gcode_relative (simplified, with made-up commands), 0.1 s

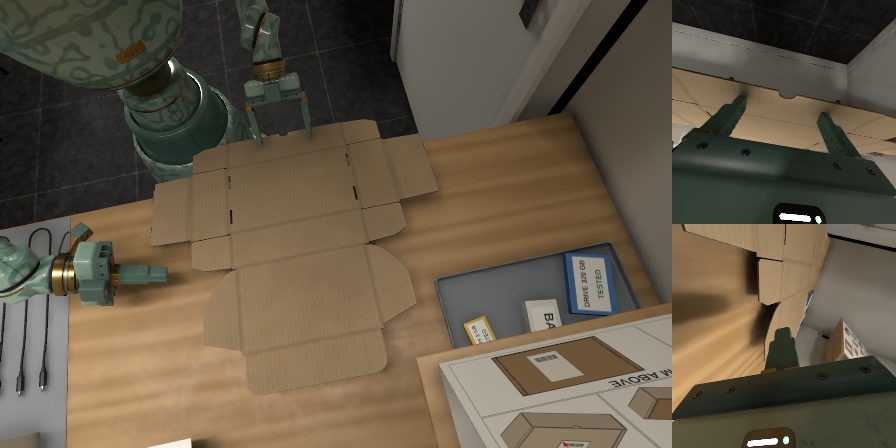R 545 -192 895, 51 77 -38, -21 54 81, 0. L 398 158 799, 62 -32 -71, 47 88 0, 99. Base. Camera 879 -12 1578, -30 16 -94, 61 79 -6

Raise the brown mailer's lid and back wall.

T1 G91 G1 X14.9 Y-5.7 Z-3.0 A3.3 B-0.1 C-0.8 S0.0
T2 G91 G1 X1.5 Y-0.9 Z-6.6 A-0.4 B-1.1 C0.0 S99.0
